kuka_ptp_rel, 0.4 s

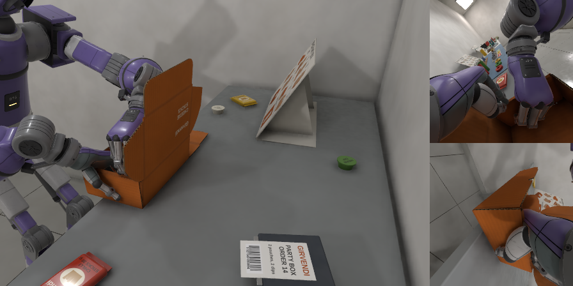R joints 71 38 -33 97 67 -65 -80, 611 -152 872, 66 -5 -75, -8 99 -13, 3, tips 13 37 123, 20 55 124, 3 54 124, -12 53 120. L joints 103 -1 -53 47 87 -63 -51, 631 -145 945, 10 -26 -96, -11 96 -27, 0, tips 13 -41 123, 22 -49 125, 3 -51 125, -13 -51 122. Torso joints 374. Base. Camera 1082 -598 1336, -39 79 -47, 90 44 0

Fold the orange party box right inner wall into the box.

R: PTP_REL {A1 0.08, A2 -0.07, A3 -0.01, A4 -0.25, A5 0.09, A6 0.00, A7 -0.16}
R: GRIP(0.0)
L: PTP_REL {A1 -1.19, A2 0.19, A3 0.04, A4 -0.06, A5 -0.20, A6 0.56, A7 -0.98}
